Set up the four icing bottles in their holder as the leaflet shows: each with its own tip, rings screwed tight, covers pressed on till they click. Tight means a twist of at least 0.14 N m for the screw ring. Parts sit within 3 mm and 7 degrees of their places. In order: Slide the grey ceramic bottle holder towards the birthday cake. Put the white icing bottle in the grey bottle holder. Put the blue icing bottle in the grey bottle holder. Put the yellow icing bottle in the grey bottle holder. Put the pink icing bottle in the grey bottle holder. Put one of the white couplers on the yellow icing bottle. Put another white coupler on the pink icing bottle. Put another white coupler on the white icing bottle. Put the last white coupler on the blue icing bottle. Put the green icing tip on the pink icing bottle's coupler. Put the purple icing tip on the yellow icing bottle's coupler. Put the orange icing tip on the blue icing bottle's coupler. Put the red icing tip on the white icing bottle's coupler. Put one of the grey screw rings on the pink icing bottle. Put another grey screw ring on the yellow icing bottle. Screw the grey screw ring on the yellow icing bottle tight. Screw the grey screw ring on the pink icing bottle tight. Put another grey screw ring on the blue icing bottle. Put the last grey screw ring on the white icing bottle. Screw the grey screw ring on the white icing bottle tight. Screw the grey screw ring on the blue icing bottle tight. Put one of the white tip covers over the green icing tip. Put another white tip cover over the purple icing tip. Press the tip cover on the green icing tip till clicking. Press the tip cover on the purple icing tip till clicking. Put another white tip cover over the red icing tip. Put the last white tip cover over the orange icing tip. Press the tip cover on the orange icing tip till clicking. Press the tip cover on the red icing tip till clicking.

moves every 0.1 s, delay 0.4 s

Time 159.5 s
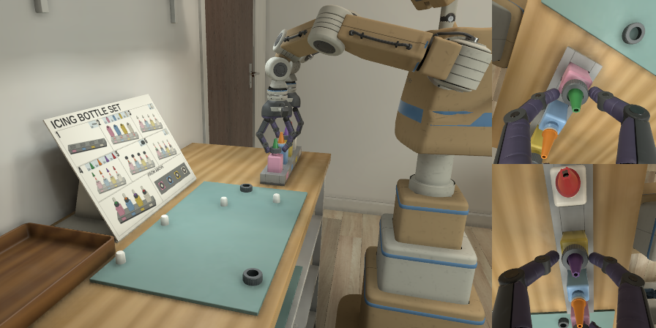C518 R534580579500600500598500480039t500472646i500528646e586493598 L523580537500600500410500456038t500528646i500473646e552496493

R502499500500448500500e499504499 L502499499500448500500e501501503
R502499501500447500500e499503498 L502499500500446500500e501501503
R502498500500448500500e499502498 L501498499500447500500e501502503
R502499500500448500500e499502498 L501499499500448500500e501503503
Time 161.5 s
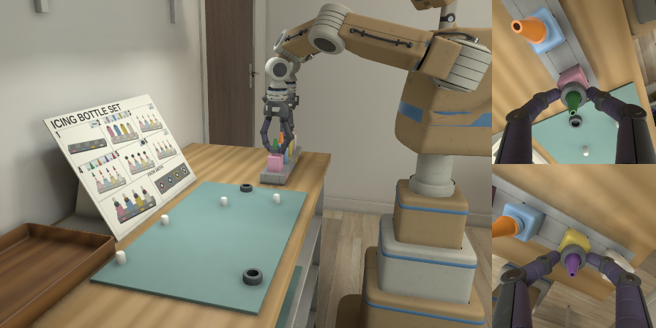C518 R534580579500600500505500600030t500476646i500522646e586493599 L523581537500600500556500417030t500523645i500477646e553495493

R502499500500554500500t500518493i500475490e498508495 L501498500500556500500e501502503
R502499500500554499500t500519493i500473489e499502495 L502498499500555500500e500503502
R503499500501555500500t500518493e500500495 L502499500500556500500
R503498500501554500500e500501497 L502499500500555500500e500503502
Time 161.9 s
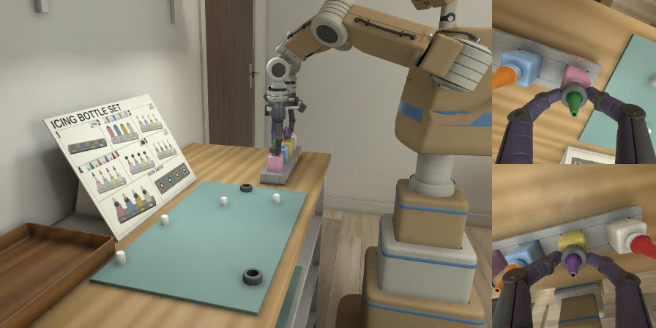C518 R534580579500600499569501572028t500477646i500522646e585497600 L523581537500600500487500401028t500523645i500478646e554491494

R502498500500555500500e499503497 L502499500500555500500e499506502
R501499501500555500500e499503497 L501499500500555500500
R502499500500554500500e500502498 L502499500500555500500e500502503
R502499500500554500500 L502499499500555500500
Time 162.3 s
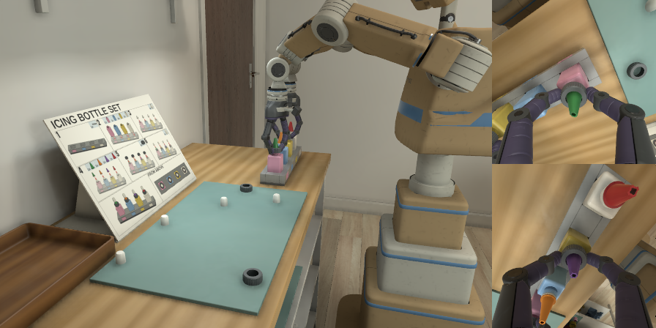C518 R535580579500600500600500499028t500477645i500522646e585497599 L523581537500600500418500443028t500522646i500478646e555490494

R502499501500553500500e499503497 L501499499500554500500e500504502
R503499501500555500500e500499498 L502499499500556500500e499505502
R503499500501552500500 L502499500500553500500e499505502
R502499500500541500500e499504498 L502499500500542500500
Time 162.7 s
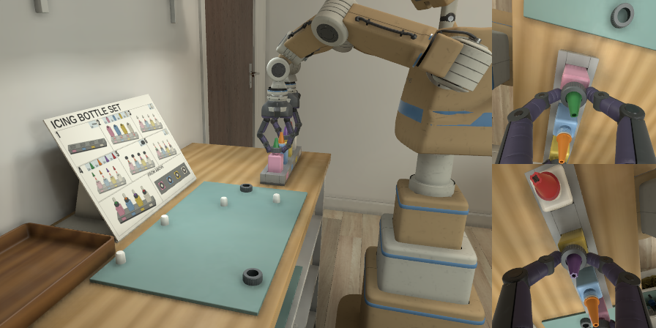C518 R534580579500600500567500426028t500477645i500522646e584498599 L523581537500600500403500522028t500522646i500478646e555490494

R502499501500528500500e500499498 L502499500500529500500e500503502
R502498501500522500500 L502499500500524500500
R502499500500521500500 L501499499500523500500
R503499500500521500500e500501498 L502499500500523500500e500503502
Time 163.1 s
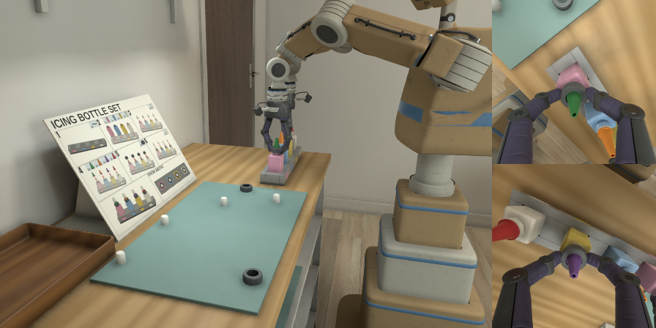C518 R534581579500600499495499400028t500477645i500522646e584498599 L523581537500600500449500586028t500522646i500478646e555491494

R503499500500521500500 L502499500500522500500
R502499501500521500500 L502499499500522500500e499504500
R502499501500521500500e500501497 L501499499500523500500
R503499500501521500500 L501499500500522500500
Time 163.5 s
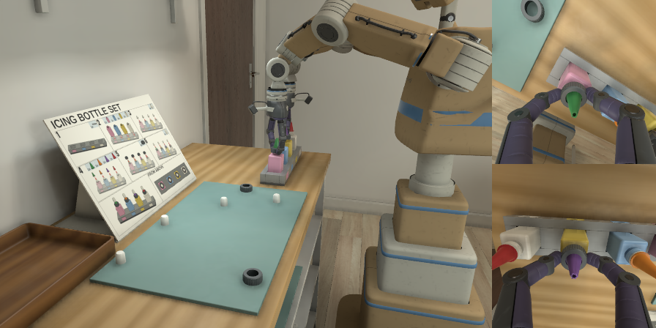C518 R534581579500600500464500407028t500477645i500522646e584498599 L523581537500600500481500598028t500522646i500478646e555490494

R503498500501521500500 L502499500500522500500
R502499500500521500500e499502498 L502499500500523500500e500502501
R502499501500520500500 L502499499501522500500
R502498501500521500500 L502499499501522500500e498504500
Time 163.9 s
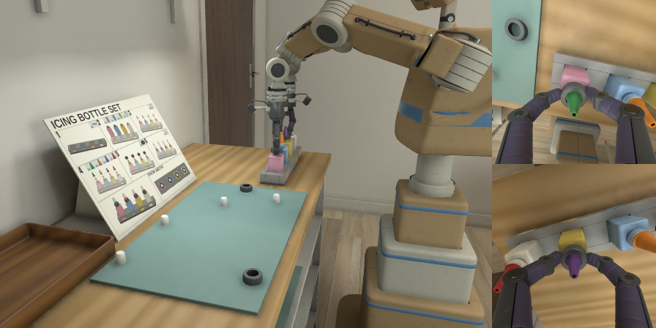C518 R534581579500600500436500423028t500477645i500522646e585498599 L523581537500600499515500599028t500522646i500478646e555490494

R503499500500520501500e500500499 L502499499500521500500
R502499500500492500500e500501497 L502499500500492500500e501501503
hold
R502499500500494500500
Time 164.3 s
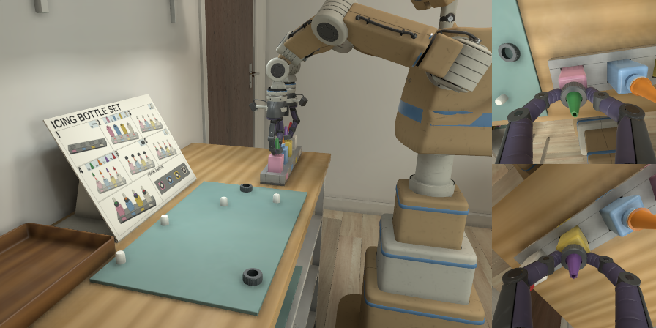C518 R534581579500600500415500447028t500477645i500522646e584498598 L523581537500600500547500588028t500522646i500478646e555490494

hold
hold
R503499500500508500500 L501499499500508500500e499505502
R503499500500516500500e500500498 L501499499500515500500
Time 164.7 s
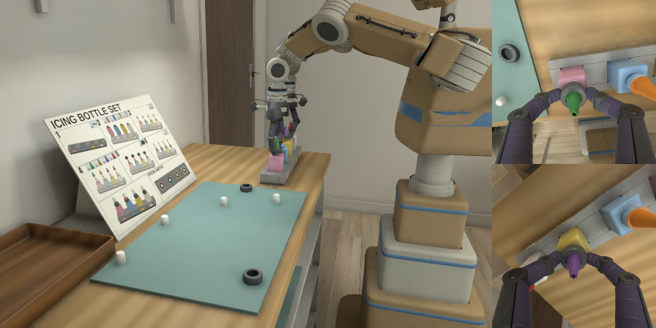C518 R534581579500600500421500438028t500477645i500522646e584498598 L523581537500600500537500593028t500522646i500478646e555490494

R502499500500512500500 L502498500500511500500
R502498501 L502498500
hold
hold
R502499501500507500500
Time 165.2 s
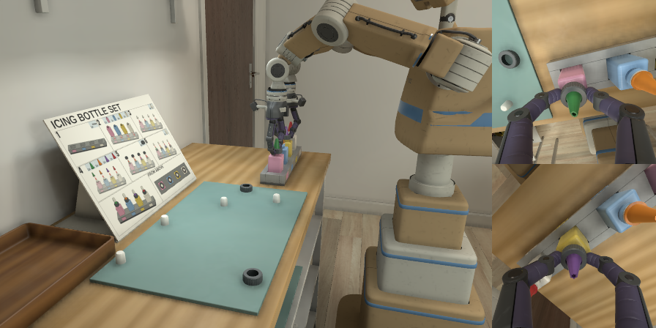C518 R534581579501600500413500451028t500477645i500521646e585497598 L523581537500600500550500587028t500522646i500478646e555490494

R502499501500513500500
R502498500500510500500
hold
hold
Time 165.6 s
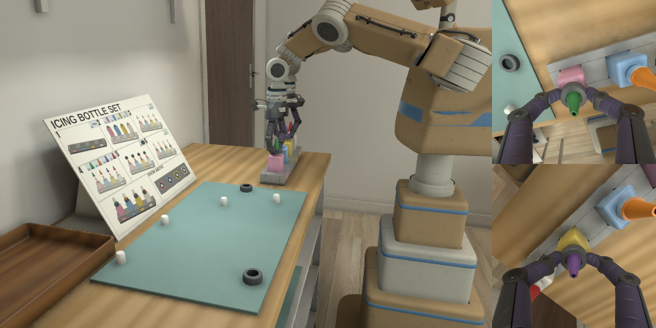C518 R534581579501600500412500452028t500477645i500522646e584498598 L523581537500600500550500587028t500522646i500478646e555490494

Rt500514495i500480493 Lt500486495i500521493
Rt500505499i500493498 Lt500495498i500508498
Rt500499500i500501500 Lt500501500i500499500
R503496501t500497500i500503500 L502496499t500503500i500497500
